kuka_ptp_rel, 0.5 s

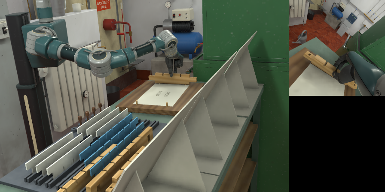R joints 74 22 -59 58 92 -76 -46, 666 -25 77, -2 4 -100, 25 97 3, 9, tips 15 36 124, 23 60 125, 5 60 125, -10 43 56, -22 42 51. Torso joints 655. Base. Camera 723 -1660 551, -12 93 -34, 99 10 -7

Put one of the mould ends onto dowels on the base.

PTP_REL {A1 -0.43, A2 -0.13, A3 0.01, A4 -0.49, A5 -0.10, A6 0.30, A7 -0.60}
GRIP(0.0)
SET_thumb({thumb_x -1.1, thumb_y -0.3, thumb_z 1.2})
